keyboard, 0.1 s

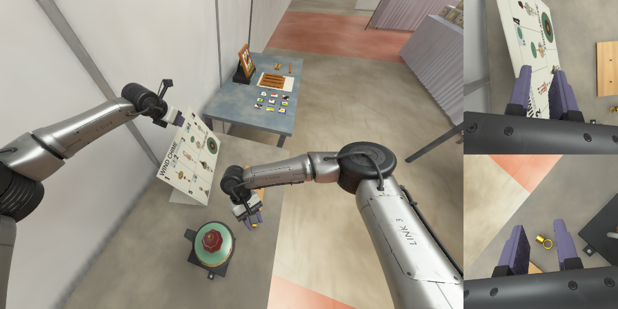R 73 564 142, 39 77 -51, -84 8 -53, 32. L -213 399 473, 25 84 48, 89 0 -46, 25. Base. Camera 752, 0 79 61, 100 0 0

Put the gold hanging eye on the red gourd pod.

R> d3 f9 w2 k1 q4
